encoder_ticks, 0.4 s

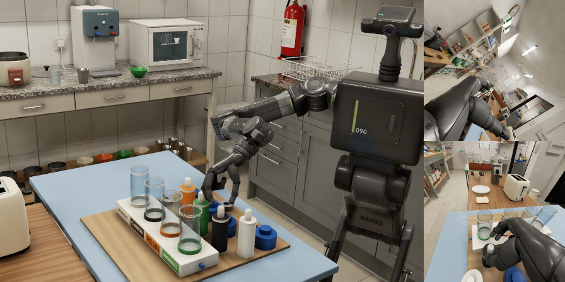R joints 57 51 -52 111 30 -90 110, 551 -280 994, 40 27 -88, 56 -83 0, 37, tips 15 20 124, 24 73 126, 6 73 125, -10 40 66, -22 39 60. L joints 28 31 7 116 71 -47 74, 517 219 1236, 31 -94 16, -94 -33 -5, 96, tips 15 12 123, 21 -106 124, 4 -106 125, -13 -107 122, -28 -104 102. Torso joints 316. Base. Camera 1593 293 1610, -81 -47 -35, -52 85 4
2691,2630,1454,3315,2387,1022,3304,37,15,20,124,24,73,126,6,73,125,-10,40,66,-22,39,60,2372,2396,2132,3365,2856,1515,2895,96,15,12,123,21,-106,124,4,-106,125,-13,-107,122,-28,-104,102,316,0,0,2048

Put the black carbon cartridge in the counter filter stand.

2671,2633,1431,3308,2364,1054,3325,25,15,25,124,24,65,125,6,65,125,-10,40,66,-21,39,60,2372,2395,2132,3365,2856,1516,2894,96,15,12,123,21,-106,124,4,-106,125,-13,-107,122,-28,-104,102,317,0,0,2048
